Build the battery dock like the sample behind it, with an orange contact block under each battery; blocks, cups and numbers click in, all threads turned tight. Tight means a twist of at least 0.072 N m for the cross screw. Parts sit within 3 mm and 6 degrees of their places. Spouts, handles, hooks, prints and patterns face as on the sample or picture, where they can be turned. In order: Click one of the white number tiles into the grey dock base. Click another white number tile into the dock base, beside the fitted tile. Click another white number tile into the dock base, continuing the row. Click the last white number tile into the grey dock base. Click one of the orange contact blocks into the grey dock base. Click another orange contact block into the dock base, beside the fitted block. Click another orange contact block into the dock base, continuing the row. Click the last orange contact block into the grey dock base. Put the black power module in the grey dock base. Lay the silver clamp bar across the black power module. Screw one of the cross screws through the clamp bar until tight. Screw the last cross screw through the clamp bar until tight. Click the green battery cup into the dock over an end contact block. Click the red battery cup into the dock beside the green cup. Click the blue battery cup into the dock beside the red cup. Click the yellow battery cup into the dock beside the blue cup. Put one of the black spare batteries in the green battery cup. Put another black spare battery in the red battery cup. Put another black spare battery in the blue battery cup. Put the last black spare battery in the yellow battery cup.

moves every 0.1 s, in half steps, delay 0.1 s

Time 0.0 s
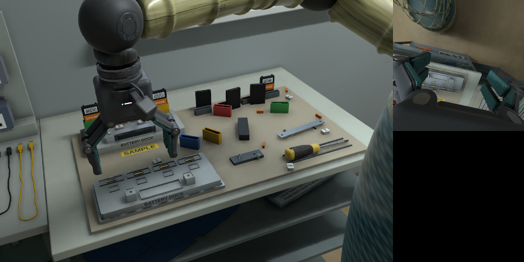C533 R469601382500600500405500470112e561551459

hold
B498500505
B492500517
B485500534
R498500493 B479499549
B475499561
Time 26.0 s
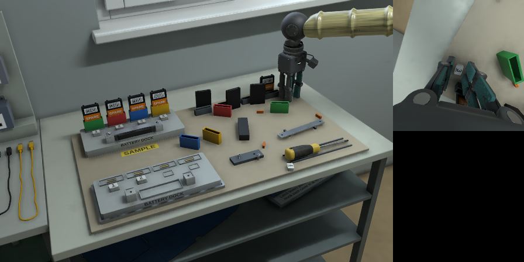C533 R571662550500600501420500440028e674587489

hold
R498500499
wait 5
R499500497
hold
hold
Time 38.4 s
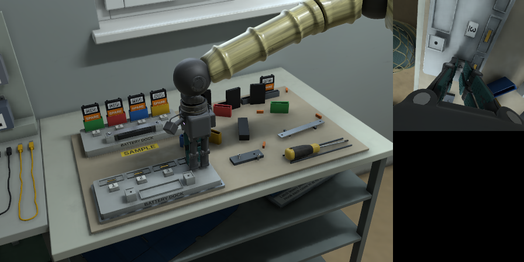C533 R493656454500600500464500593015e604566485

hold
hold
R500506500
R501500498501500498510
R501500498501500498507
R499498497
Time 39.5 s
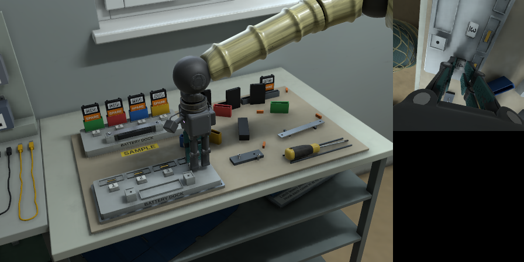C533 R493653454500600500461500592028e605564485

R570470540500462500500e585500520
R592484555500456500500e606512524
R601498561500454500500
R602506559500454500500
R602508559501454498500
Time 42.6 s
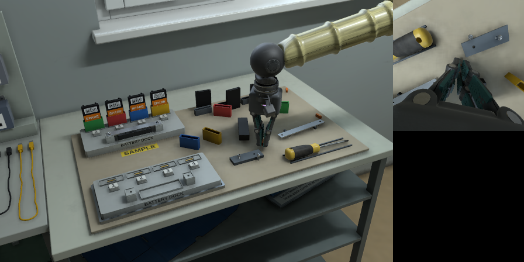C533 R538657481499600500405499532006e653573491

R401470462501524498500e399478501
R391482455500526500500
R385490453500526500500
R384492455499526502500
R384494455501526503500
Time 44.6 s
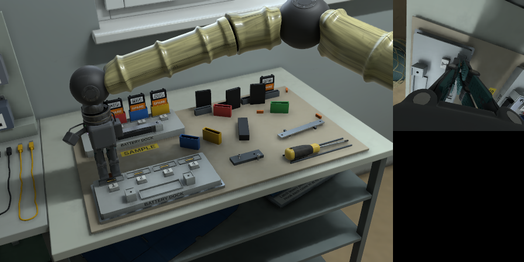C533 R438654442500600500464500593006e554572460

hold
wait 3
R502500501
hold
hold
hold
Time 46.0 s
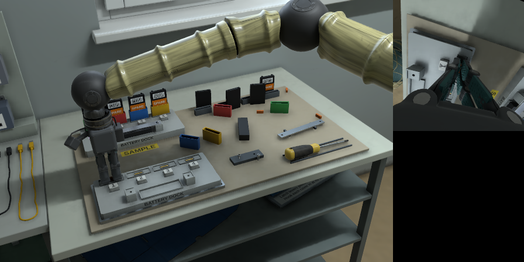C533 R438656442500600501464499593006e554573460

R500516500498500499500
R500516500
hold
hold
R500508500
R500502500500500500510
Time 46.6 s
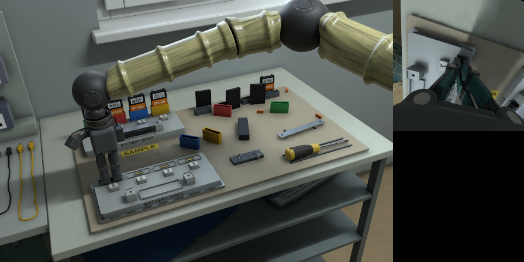C533 R438656442500600500464500593006e554574460

R500500500500500500508
hold
R501498498
R501494498
R503478503
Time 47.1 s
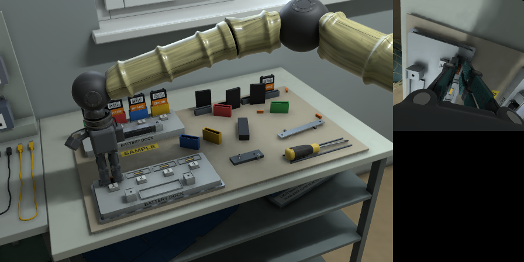C533 R438656442500600500464500593014e555573460

R513462511500502500516
R543460534500506500500
R574468559500508500500
R594482579500510500500
R602496585500512500500
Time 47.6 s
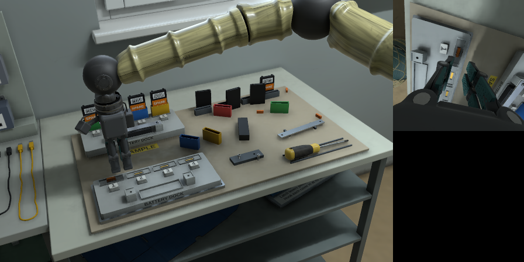C533 R450648451500600500468499595030e569567470

R604502585498510499500
R604504585498510499500
R602504587500510500500
R602504585501510498500
R602502585499510497500
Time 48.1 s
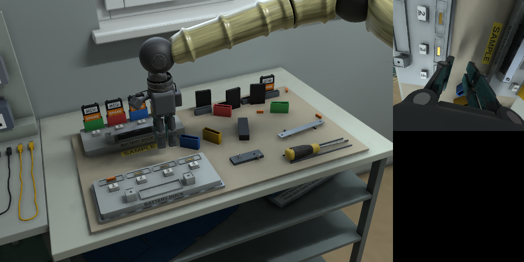C533 R477648474499600500478499597030e598565483

R602502585499510497500
R602504585501512498500e601510526
R602504585501512498500
R602504585500510500500
R600502584500510500500
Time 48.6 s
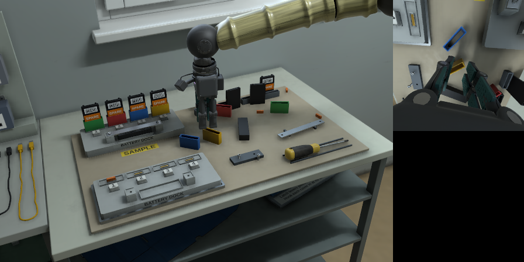C533 R505649497500600500488500599030e626567490

R600502584501510498500
R600504584501510498500
R597506581500510500500
R593510577500510500500
R576518564501510498500
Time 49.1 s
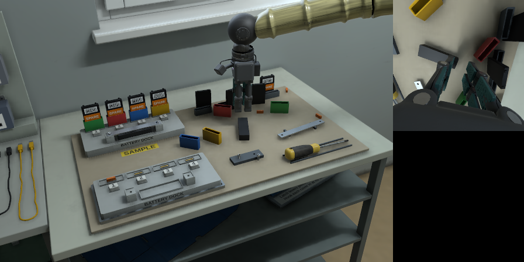C533 R533651520499600500497500600030e649569491

R557526548501510498500
R533530526501508498500e523522502
R513526510
R503516503
hold
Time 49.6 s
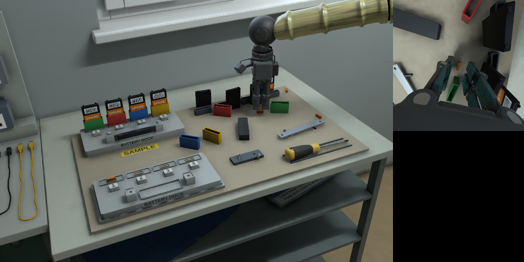C533 R544658529500600500504500600030e655574491

R499498497
hold
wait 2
R499498497
R497498497
hold
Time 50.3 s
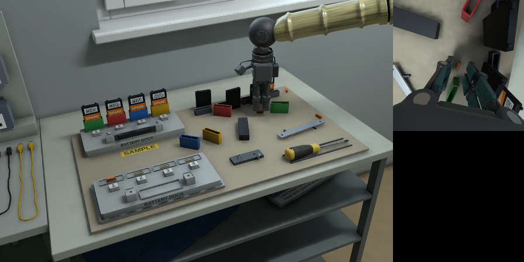C533 R544658529500600500504500600030e655573491

hold
hold
R500508500500502500488
R500518500500504500500
R501520498
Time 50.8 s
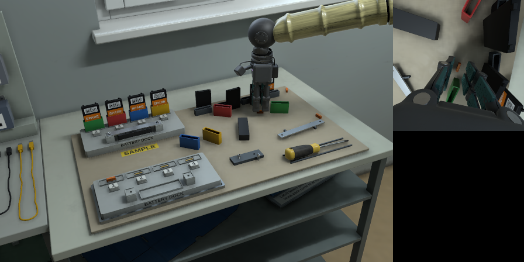C533 R543660528500600500505500600018e654574491

R501516498
hold
R500502500
R500500500500500500482
hold
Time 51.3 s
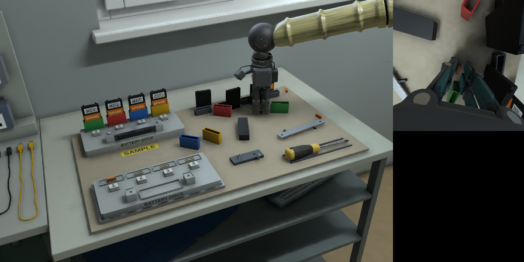C533 R544662529500600500505500600017e654575491

hold
hold
hold
hold
R496478494
R488458487500496500500
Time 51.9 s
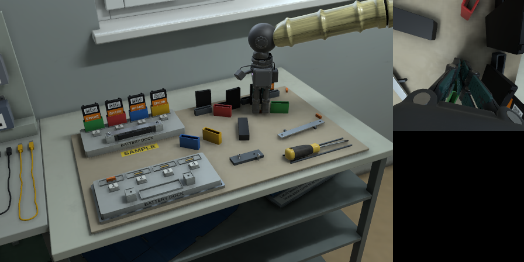C533 R543661528500600500505500600006e654574491

R461446463500492500500
R433448440500490500500
R413464421501488498500
R403480413500488500500
R400488410500488500500
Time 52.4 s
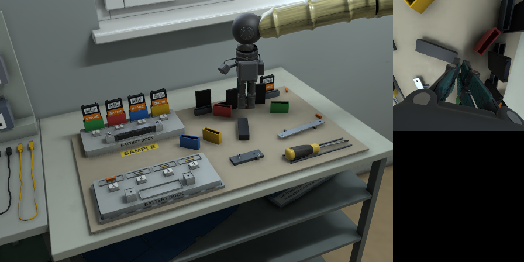C533 R523650510500600500495500600006e641567491

R402490410500488500500e416492495
R402490409499488502500
R402492410499490502500
R402492410500490500500
R400492410500488500500
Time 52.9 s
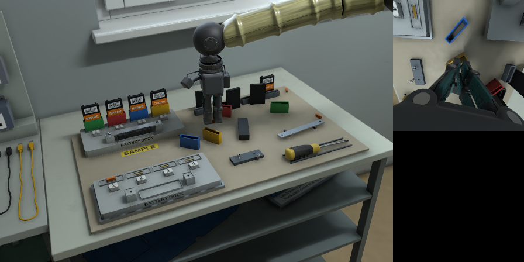C533 R499648488500600500486500599006e616564488

R401492408499488502500
R402492410499488502500
R402490410499488502500
R402492410500488500500
R405498412500488500500
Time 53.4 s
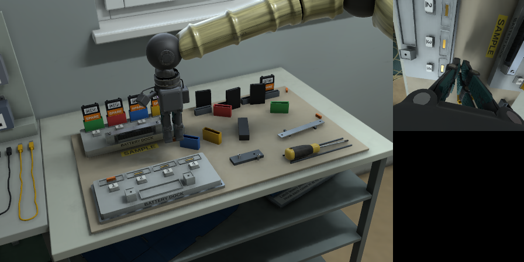C533 R472645464500600500474500597006e588562479

R412506418499488502500e413514460
R429520434499488502500e427524467
R447534454501490503500e445530476
R471538476501492503500e468524488
R491532490
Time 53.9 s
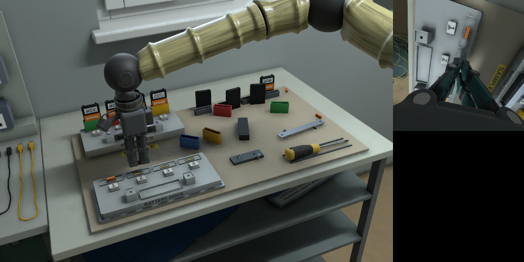C533 R454652448500600500465500594006e570568470

R499514497
R500506500
R500500500
hold
hold
hold
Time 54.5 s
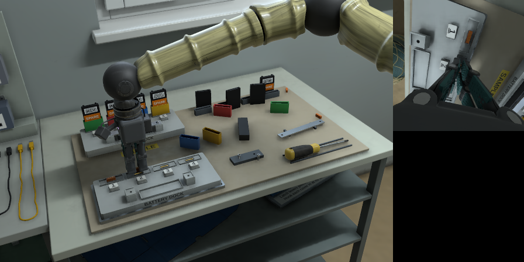C533 R454654448499600500464500593006e569569470

R502500501
hold
R502500501
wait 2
R500504500500498500500
R500510500
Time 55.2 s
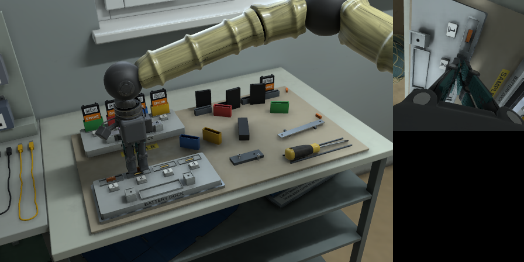C533 R455654448499600500464500593006e570569471

R500514500
R500514500
R500512500
R500516500
R500516500
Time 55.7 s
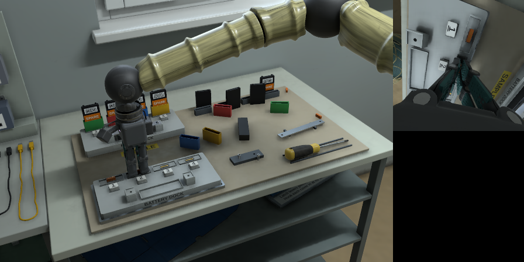C533 R455656448499600500464499593006e569570471

hold
hold
R500508500
R500500500499500497510
R500498500500500500508
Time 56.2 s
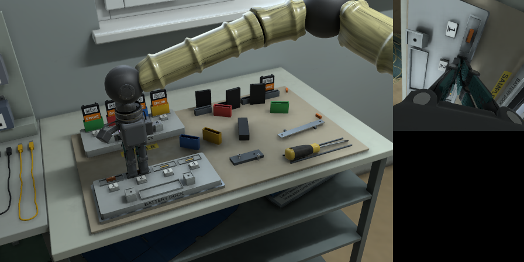C533 R455656448500600500464500593007e569570471

R500498500500500500500
hold
R500496500
R502480501500498500500
R508458507500494500516
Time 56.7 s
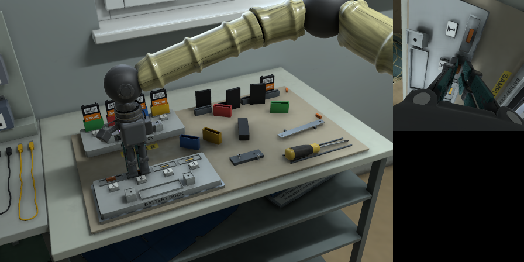C533 R455654448500600500463500593014e570569471

R530438529500488500500
R553430553500484500500
R574438574500482500500
R585456585500480500500
R589470590500480500500
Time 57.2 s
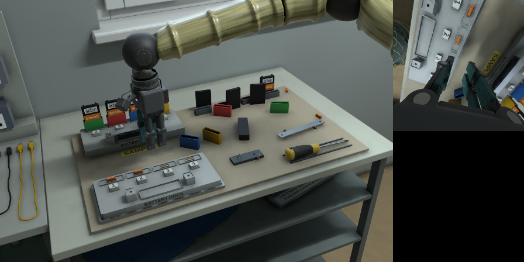C533 R470639463499600500450499586030e588562478

R593476592498480499500
R592476594499480497500
R590476593501480498500
R591476591501480498500
R593476592500482500500e593510521
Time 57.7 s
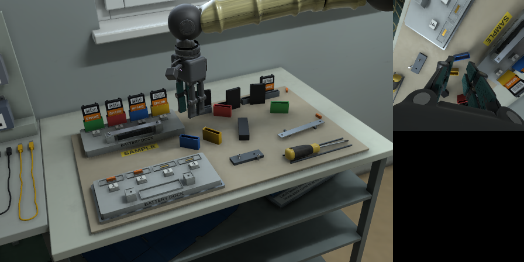C533 R497632491499600500433500574030e614561487

R592476594500482500500
R590478593501480498500
R589476590501480498500
R592476589501480498500
R591476591501480498500
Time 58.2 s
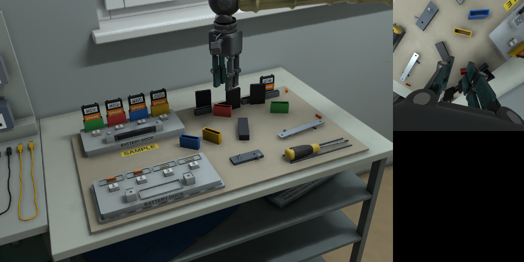C533 R520626513499600500422500562030e638564490

R591476591501482498500
R591476591500482500500
R591478591502480501500e560516500
R592486594503480499500
R592496594501482498500
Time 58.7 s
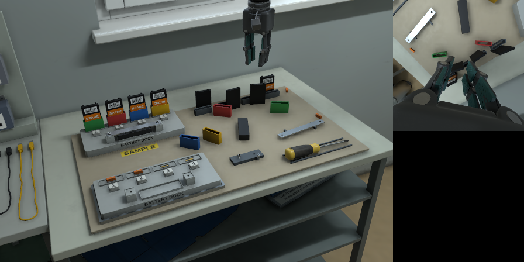C533 R545621538499600500411499547030e655567489

R589508590501482498500
R586526587503480499500
R578554580503480499500
R568580569500480500500
R548602549500480500500
